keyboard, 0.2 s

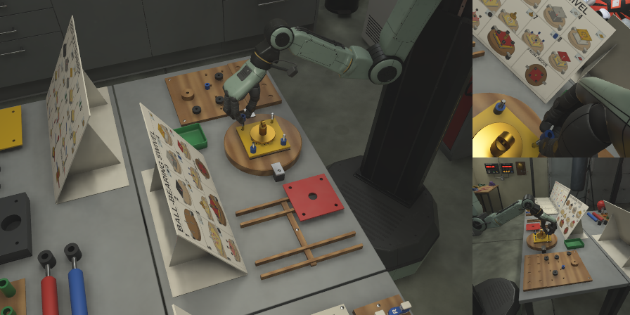R 4 977 1030, 0 100 0, -88 0 -47, 7, tips 19 42 149, 31 68 150, 8 67 149, -14 52 67. Base. Camera 1071, -1 75 66, 100 2 0

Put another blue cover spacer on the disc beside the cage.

> f3 x7
